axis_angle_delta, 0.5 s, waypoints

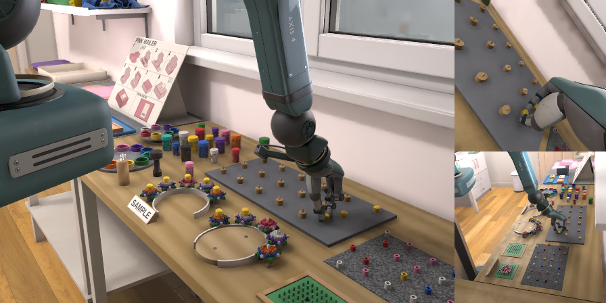R 600 -164 773, -2 -11 -99, 99 -17 0, 4, tips 15 32 124, 16 59 125, 7 43 68. Camera -199 -489 1207, 77 55 -34, 58 -82 -1

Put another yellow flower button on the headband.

position: -1.0 0.8 3.3; rotation: 0.13 -0.14 0.98 0.3; gripper: 0.0; thumb: 0.0 0.2 -0.1; index: 0.0 -0.3 -0.1; middle: 0.0 0.0 0.1
